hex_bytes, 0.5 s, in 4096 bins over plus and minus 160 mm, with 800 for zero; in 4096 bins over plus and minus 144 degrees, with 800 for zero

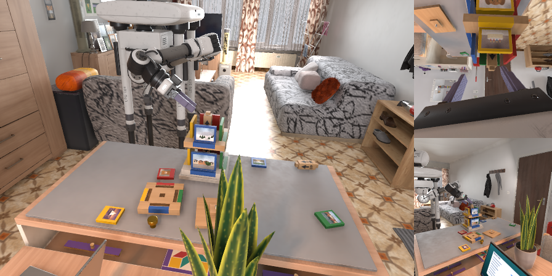R -42 294 805, 78 61 -13, 0 20 98, 76. Base. Camera 568, 1 46 89, 100 -3 0

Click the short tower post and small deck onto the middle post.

3BE621A7A7DC8025D29E6800800800
